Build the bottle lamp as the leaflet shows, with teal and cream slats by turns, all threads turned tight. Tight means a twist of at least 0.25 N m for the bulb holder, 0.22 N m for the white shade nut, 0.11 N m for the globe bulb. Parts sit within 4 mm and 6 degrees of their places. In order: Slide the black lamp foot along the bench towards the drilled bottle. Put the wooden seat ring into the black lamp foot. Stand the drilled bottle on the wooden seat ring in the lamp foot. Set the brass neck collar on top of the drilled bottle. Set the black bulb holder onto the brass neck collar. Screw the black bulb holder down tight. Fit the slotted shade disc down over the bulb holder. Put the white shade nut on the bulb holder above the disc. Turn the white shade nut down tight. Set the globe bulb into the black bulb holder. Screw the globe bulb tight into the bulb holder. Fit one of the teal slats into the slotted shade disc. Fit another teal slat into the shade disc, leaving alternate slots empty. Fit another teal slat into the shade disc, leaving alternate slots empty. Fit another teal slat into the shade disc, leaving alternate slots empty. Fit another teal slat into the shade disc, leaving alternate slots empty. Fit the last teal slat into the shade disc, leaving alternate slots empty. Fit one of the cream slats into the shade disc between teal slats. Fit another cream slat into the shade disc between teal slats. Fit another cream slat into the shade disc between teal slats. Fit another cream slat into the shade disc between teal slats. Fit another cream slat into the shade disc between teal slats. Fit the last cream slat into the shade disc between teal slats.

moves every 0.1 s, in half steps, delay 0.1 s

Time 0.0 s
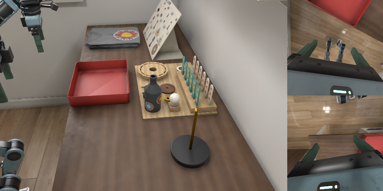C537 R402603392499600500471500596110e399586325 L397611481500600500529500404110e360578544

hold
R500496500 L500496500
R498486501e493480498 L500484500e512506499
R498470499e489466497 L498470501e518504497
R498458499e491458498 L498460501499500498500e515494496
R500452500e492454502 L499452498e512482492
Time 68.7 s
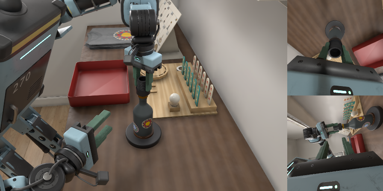C537 R478611368548500588500600500044e385594285 L502618414500600500438500578037e487559490

L502498501500606500500
L502500499500606500500e504514499
L504498501498606501500
L504498499498608501500e502510501
L502498499498608501500
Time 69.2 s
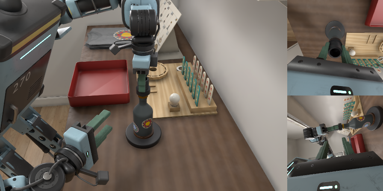C537 R478611368548500588500600500044e385595285 L502618414500600500532500595037e488563490

L502498499498608501500e503514503
L504498499498606501500
L504498499498574501500e501506498
L502498499498532501500
hold
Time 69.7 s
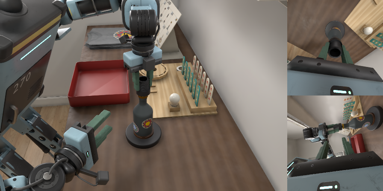C537 R478611368548500588500600500044e385595285 L502618414500600501587499549037e489566490

hold
L500500500500500500500
hold
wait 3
L500500500500500500510
hold
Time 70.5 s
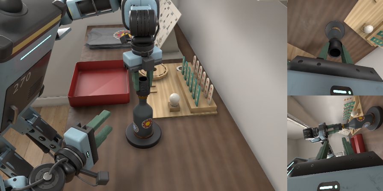C537 R478611368548500588500600500044e385595284 L502618414501600501588499548039e489566490

hold
hold
L500500500499474502500
L501498498499432502500
L501498498500402500500e498490499
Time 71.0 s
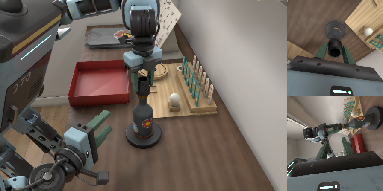C537 R478611368548500588500600500044e385595285 L502618414500600500580500560047e489566490

L499500498502394499500
L500500500502394499500e495480497
L500500500500394500500
L500498500500392500500
L500500500500392500500e496486501
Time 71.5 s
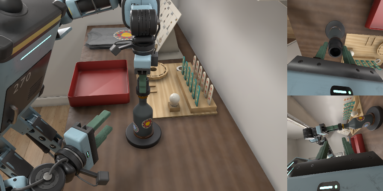C537 R478611368548500588500600500044e385595284 L502618414500600500485500599047e488562490

L500500500502392499500
L498500501502394501500e495482495
L500500500501394502500
L500500500500392500500e493478498
L500500500502392499500
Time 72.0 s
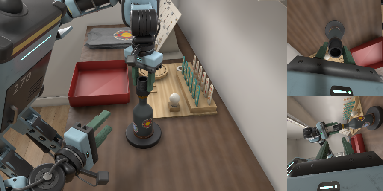C537 R478611368548500588500600500044e385595284 L502618414499600500413499550047e487558489

L500500500502392499500e493478496
L500502500502392499500
L500498500500394500500e491476496
L500500500500394500500
L500498500502394499500
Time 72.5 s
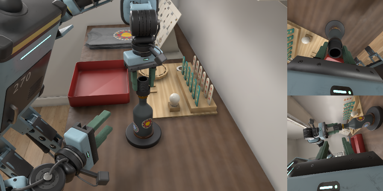C537 R478611368548500588500600500044e385595285 L502618414500600500411500454047e485553488

L500500500500394500500e490476492
L500502500500392500500
L501500502500392500500
L500500500501394502500e487476491
L500500500502394499500
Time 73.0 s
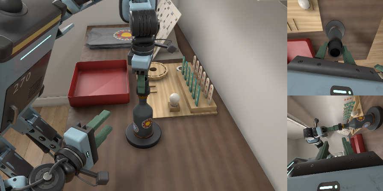C537 R478611368548500588500600500044e385595284 L502618414500600500491500400047e482547487

L500500500502392499500
L500500500500416500500e487478491
L500500500500460500500
hold
hold
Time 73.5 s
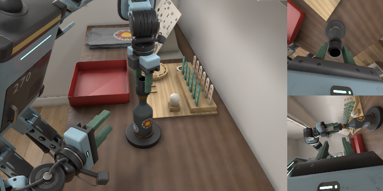C537 R478611368548500588500600500044e385595284 L502618414500600500556500417047e479541484

L500500500500500500482
hold
hold
hold
L500500500500508500500
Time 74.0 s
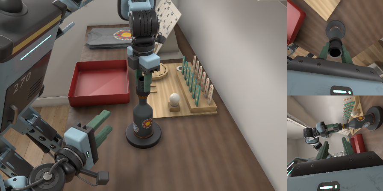C537 R478611368548500588500600500044e385595284 L502618414500600500556500417037e479541484

L500500500498546501500
L500500500498586501500e513522511
L500500500498602501500
L500498500498606501500e513524511
L500498500498606501500
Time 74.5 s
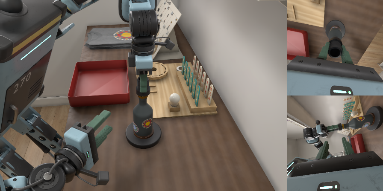C537 R478611368548500588500600500044e385595284 L502618414500600501487501401037e482546486

L500498500498608501500e512524507
L500498500498608501500
L500498500498606501500e510522508
L500498500499606502500
L500498500497608503500e509522504
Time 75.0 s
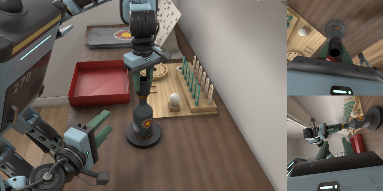C537 R478611368548500588500600500044e385595285 L502618414501600501410501457037e485553488

L500498500497608503500
L500498500499608502500e508522506
L500498500499608502500
L500498500499606502500e505514503
L500498500499606502500
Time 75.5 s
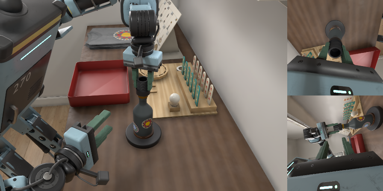C537 R478611368548500588500600500044e385595285 L502618414501600500415501553037e487558489

L500498500499608502500
L500498500499608502500e505518503
L500498500499608502500
L500498500499608502500e504512499
L500498500499606502500
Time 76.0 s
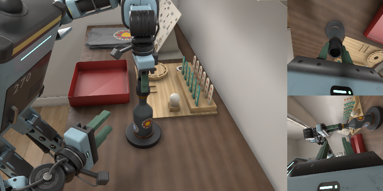C537 R478611368548500588500600500044e385595284 L502618414501600500489500599037e488562490

L500498500499606502500
L502498499499608502500e503514497
L502498499499608502500
L500498500499600502500
L500498500501564502500e502506499
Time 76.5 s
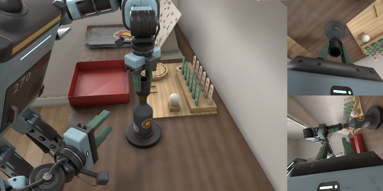C537 R478611368548500588500600500044e385595284 L502619414500600500582500557037e489567490

hold
L500498500501504502500
hold
hold
L502498499501498502510
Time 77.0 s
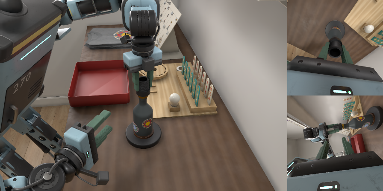C537 R478611368548500588500600500044e385595284 L502619414500600500588500547037e489566490

hold
L500498500
hold
L498500501500494500500
L498502501500456500500
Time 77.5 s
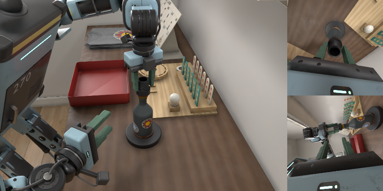C537 R478611368548500588500600500044e385595284 L502618414500600500587500548047e489566490

L500502500500416500500e497488503
L500500500500396500500
L500498500500392500500
L500500500502392501500e496484499
L500500500502394501500
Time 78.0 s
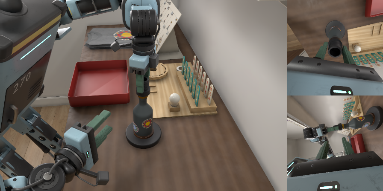C537 R478611368548500588500600500044e385595285 L502618414500600500525500597047e489564490

L499500498502392499500
L500500500502392499500e495482497
L500500500500392500500
L498500501500394500500e496484499
L500500500502394499500
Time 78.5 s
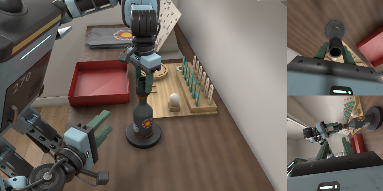C537 R478611368548500588500600500044e385595285 L502618414500600500425500566047e487559490

L500500500502392499500e493478496
L500500500500392500500
L500498500500392500500e493480498
L500500500500394500500
L500500500502392499500e492478492
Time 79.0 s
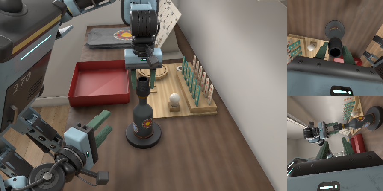C537 R478611368548500588500600500044e385595285 L502618414500600500404500472047e485554489

L498502501502392501500
L500500500500392500500e490476494
L500500500500392500500
L500498500500392500500e488474493
L500500500502392499500
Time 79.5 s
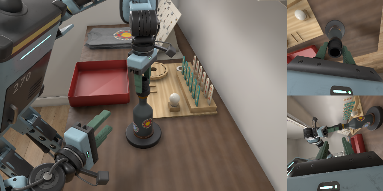C537 R478611368548500588500600500044e385595285 L502618414500600500463500407047e483549487

L500500500502394499500e487474489
L500500500500394500500
L500500500500400500500e485474492
L501500502500436500500
hold
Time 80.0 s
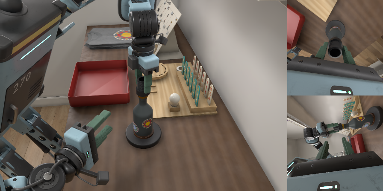C537 R478611368548500588500600500044e385595285 L502618414500600500555500417047e479542484

hold
hold
L499500498501500502482
hold
L500502500500500500500
L500502500
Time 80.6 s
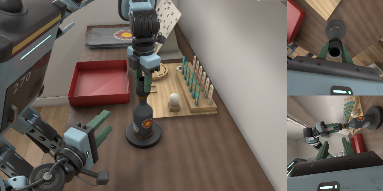C537 R478611368548500588500600500044e385595285 L502618414499600500557501418037e479542484

L500502500500524500500
L500502500500568500500
L500502500500598500500e513524509
L500500500498606501500
L500500500498608501500e511522510
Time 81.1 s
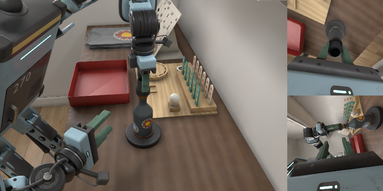C537 R478611368548500588500600500044e385595284 L502618414500600500518501402037e481545486

L500500500498610501500
L500500500498608501500e511524511
L500500500496606501500
L500500500496608501500e510522508
L500500500499608502500
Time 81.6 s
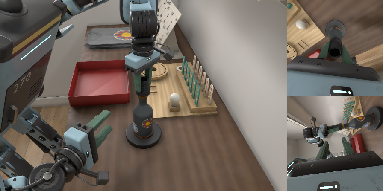C537 R478611368548500588500600500044e385595284 L502618414500600501427501432037e484551488

L500500500499608502500e507520504
L500500500497608503500
L500500500499608502500e507520504
L500500500499608502500
L500500500499608502500e506520507
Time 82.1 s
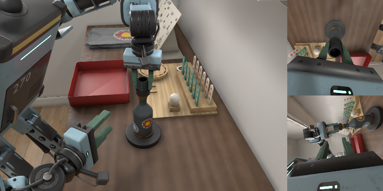C537 R478611368548500588500600500044e385594285 L502618414501600501406501535037e487558489

L500500500499608502500
L500500500499606502500e505516503
L502500499499608502500
L502500499499608502500e504514499
L502500499499608502500
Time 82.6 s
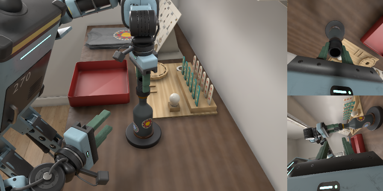C537 R478611368548500588500600500044e385594285 L502618414500600500469500595037e488562490

L502500499500608500500e503514503
L502500499498608501500
L502500499498608501500e503514503
L502500499498608501500
L502500499498584501500e502508501
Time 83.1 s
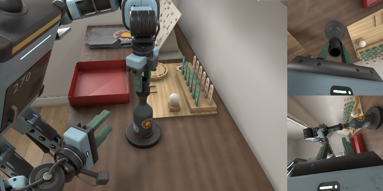C537 R478611368548500588500600500044e385595285 L502619414500600501571500570037e489566490

L502500499498542501500
hold
hold
L502500499498500501510
hold
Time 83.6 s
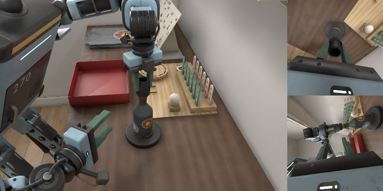C537 R478611368548500588500600500044e385595284 L502619414500600501588499547037e489566490

hold
hold
L498500499500492500500
L498500499500454500500
L500500500501414502500e497488497
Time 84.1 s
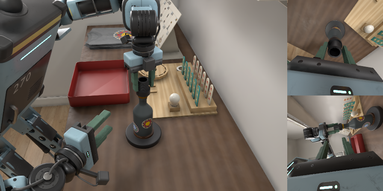C537 R478611368548500588500600500044e385595284 L502619414500600500587500549047e489567490

L500500500501396502500
L500500500502394499500
L500500500502392499500e496486501
L500498500500392500500
L498500501500392500500e496482499
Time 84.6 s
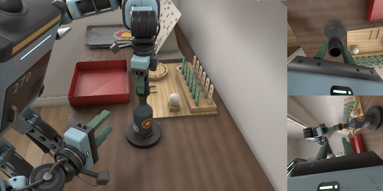C537 R478611368548500588500600500044e385595284 L502618414500600500505500600047e488563490

L500502500502392499500
L500498500502392499500e495480495
L500500500501392502500
L500500500500392500500
L500502500502392499500e494480493
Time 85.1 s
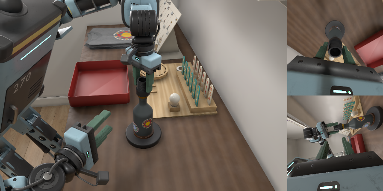C537 R478611368548500588500600500044e385595284 L502618414500600500424500565047e487559490

L500500500502392499500
L500498500500392500500e493478496
L500500500501390502500
L500498500500390500500e491478498
L500500500502392499500
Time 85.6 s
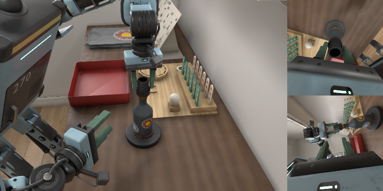C537 R478611368548500588500600500044e385595284 L502618414500600500405500470047e485554489

L500500500502392499500e490476494
L500500500500392500500
L500500500500392500500e489476490
L498502501501392502500
L500498500502392499500e487474489
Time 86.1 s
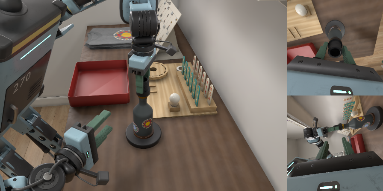C537 R478611368548500588500600500044e385595285 L502619414500600500484500401047e482547487

L500500500502394499500
L500500500500400500500e485474492
L500500500500436500500
L500500500500476500500
hold
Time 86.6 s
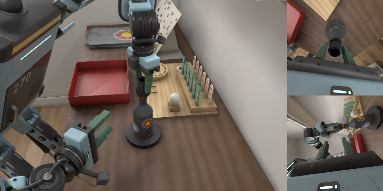C537 R478611368548500588500600500044e385595284 L502618414500600500558500419047e480542484

hold
L500500500500500500482
hold
hold
hold
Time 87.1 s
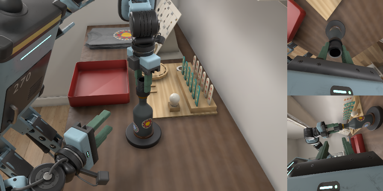C537 R478611368548500588500600500044e385595284 L502619414500600500559500419037e480542485

L500500500500508500500
L500500500500546500500
L500500500500586500500e511520510
L500500500498604501500
L500500500498608501500e513524511
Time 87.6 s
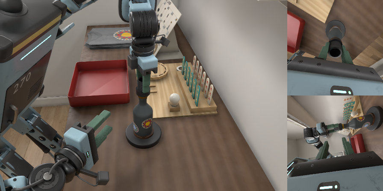C537 R478611368548500588500600500044e385595284 L502619414500600500520500402037e482546486

L500500500498608501500
L500500500498608501500e511524510
L500498500498608501500
L500498500496608501500e509520510
L500498500497608503500
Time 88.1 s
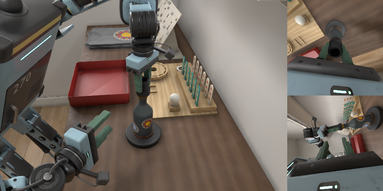C537 R478611368548500588500600500044e385595284 L502619414500600501435501424037e484551488

L500498500499608502500
L500498500499608502500e508522506
L500498500499608502500
L500498500499608502500e505516505
L500498500499610502500
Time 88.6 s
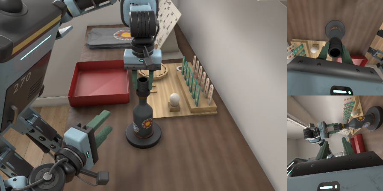C537 R478611368548500588500600500044e385595284 L502619414501600501401501514037e486557489

L500498500499608502500e505518505
L500498500499608502500
L500498500499608502500e504512499
L500498500499608502500
L500498500498608501500
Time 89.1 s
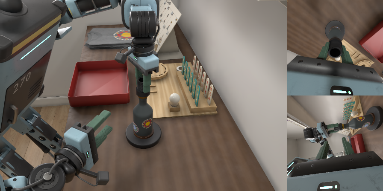C537 R478611368548500588500600500044e385594285 L502619414500600500469500595037e488562490

L500498500498608501500e504514499
L500498500498608501500
L502498499498610501500e502512501
L502498499498610501500
L502498499498600501500
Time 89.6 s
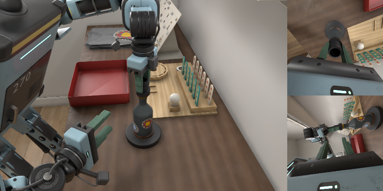C537 R478611368548500588500600500044e385595285 L502619414500600501556499583037e489565490

L500498500498562501500e501504504
L500498500499524502500
hold
hold
L500498500499500502510
